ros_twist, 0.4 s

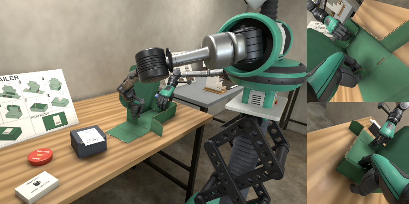R 471 -87 818, 0 6 -100, -4 100 6, 50, tips 15 15 125, 21 80 126, 4 79 126, -13 80 122, -28 81 109. L 511 161 826, 24 0 -97, 6 100 1, 0, tips 15 -40 123, 23 -52 125, 6 -51 123, -10 -43 56, -22 -42 51. Base. Camera -142 920 1308, 54 -76 -36, -80 -60 6

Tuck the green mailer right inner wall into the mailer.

right_twist: {linear: {x: 0.002, y: -0.009, z: 0.000}, angular: {x: 0.03, y: 0.00, z: -0.02}}
right_gripper: {position: 0.042}
right_thumb: {thumb_x: 0.000, thumb_y: 0.012, thumb_z: 0.000}
right_index: {index_x: 0.000, index_y: 0.000, index_z: 0.000}
right_middle: {middle_x: 0.000, middle_y: 0.007, middle_z: 0.000}
right_ring: {ring_x: 0.000, ring_y: -0.005, ring_z: 0.000}
right_little: {little_x: 0.000, little_y: -0.019, little_z: 0.000}
left_twist: {linear: {x: -0.007, y: 0.001, z: -0.019}, angular: {x: 0.00, y: 0.00, z: 0.00}}
left_gripper: {position: 0.000}
left_thumb: {thumb_x: 0.000, thumb_y: 0.000, thumb_z: 0.000}
left_index: {index_x: 0.000, index_y: 0.000, index_z: 0.000}
left_middle: {middle_x: 0.000, middle_y: 0.000, middle_z: 0.000}
left_ring: {ring_x: 0.000, ring_y: 0.000, ring_z: 0.000}
left_little: {little_x: 0.000, little_y: 0.000, little_z: 0.000}
cmd_vel: {linear: {x: 0.000, y: 0.000}, angular: {z: 0.000}}
